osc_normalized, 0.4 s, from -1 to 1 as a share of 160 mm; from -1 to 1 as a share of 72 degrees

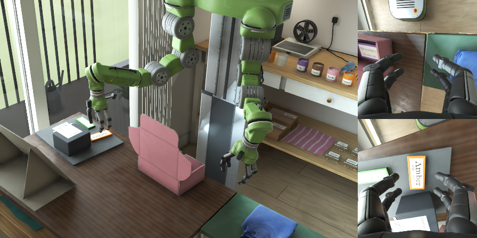R 472 -317 963, -1 0 -100, 24 97 0, 72, tips 18 -44 147, 18 44 146, -18 44 146, -18 -44 146. L 419 361 1013, 0 -26 -97, -1 97 -26, 60, tips 18 38 146, 18 -38 147, -18 -37 147, -18 37 146. Base. Camera 1545 926 1968, -69 -51 -51, -62 78 5

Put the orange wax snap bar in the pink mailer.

[0.004, -0.006, -0.282, 0.000, 0.000, 0.000, -0.14, 0.000, 0.000, 0.000, 0.000, 0.000, 0.000, 0.000, 0.000, 0.000, 0.000, 0.000, 0.000, 0.000, 0.000, 0.000, 0.000, 0.000, 0.000, 0.04, 0.000, 0.000, 0.000, 0.000, 0.000, 0.000, 0.000, 0.000, 0.000, 0.000, 0.000, 0.000, 0.000, 0.000, 0.000]
